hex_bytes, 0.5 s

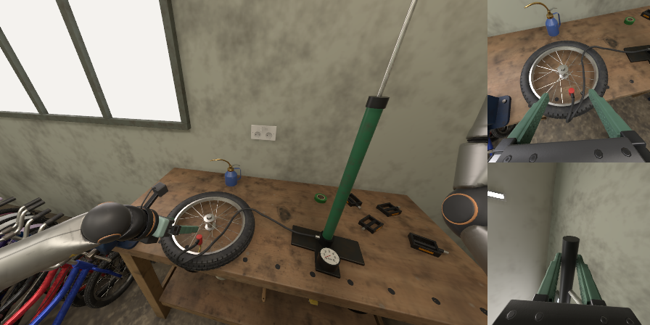R 393 -268 410, 8 -74 66, 24 66 71, 28. L -187 403 345, 24 75 61, 93 -1 -36, 80. Camera 613, 0 48 88, 100 0 0

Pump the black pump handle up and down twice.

75DC193E47FB7F1800FF4800800800800800800000
